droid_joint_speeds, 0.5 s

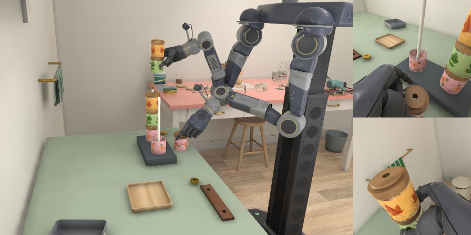R joints 15 24 -28 125 -25 -94 94, 522 -226 1131, 78 25 -58, 30 -95 0, 51, tips 14 14 124, 23 79 126, 7 80 125, -10 43 56, -22 42 51. L joints -48 7 -1 91 -46 -76 120, 465 -13 869, 50 -36 -79, -57 -82 0, 49, tips 15 -3 124, 16 -90 126, 6 -44 75, -10 -40 66, -21 -39 60. Torso joints 642. Base. Camera 838 1118 1344, -28 -91 -32, -96 28 3

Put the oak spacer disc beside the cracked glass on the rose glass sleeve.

[0.00, 0.00, 0.00, 0.00, 0.00, 0.00, 0.00, 0.63, 0.003, 0.000, 0.000, 0.000, 0.000, 0.000, 0.000, 0.000, 0.000, 0.000, 0.000, 0.000, 0.000, 0.000, 0.000, 0.00, 0.00, 0.00, 0.00, 0.00, 0.00, 0.00, 0.68, 0.000, -0.025, 0.001, 0.000, 0.027, -0.001, 0.000, 0.000, -0.002, 0.000, 0.000, 0.000, 0.001, 0.000, -0.002, 0.000, 0.000, 0.000, 0.000]
